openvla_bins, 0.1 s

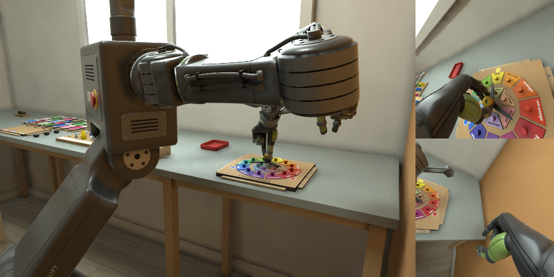R 297 -26 754, 1 97 24, 87 -13 48, 13, tips 15 27 124, 15 67 125, 7 44 74, -10 40 66, -22 39 60. L 212 53 1089, 0 97 22, 3 22 -97, 20, tips 15 -29 124, 24 -64 126, 6 -63 125, -10 -40 62, -21 -39 55. Base. Camera 372, 0 -97 -23

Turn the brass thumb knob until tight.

128 128 128 128 128 128 34 128 128 128 128 128 128 128 128 128 128 128 128 128 128 128 128 128 128 128 168 137 13 128 127 127 128 129 127 128 128 128 128 128 128 128 127 127 128 128 128
